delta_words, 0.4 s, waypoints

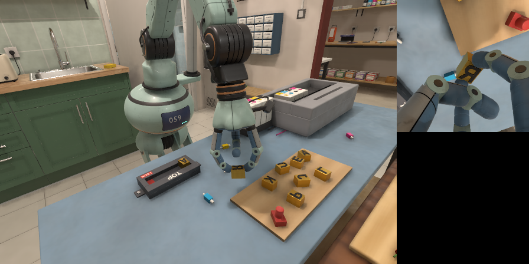R 71 278 383, 7 98 -17, -17 -16 -97, 33, tips 0 29 102, 19 9 147, -21 10 147. Base. Camera 371, -3 45 89, 100 7 0

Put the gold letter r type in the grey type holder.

R left 93 up 9 away 63 cw 24 tipright 3 close 15t500500499i483498493m517498493 B500500500
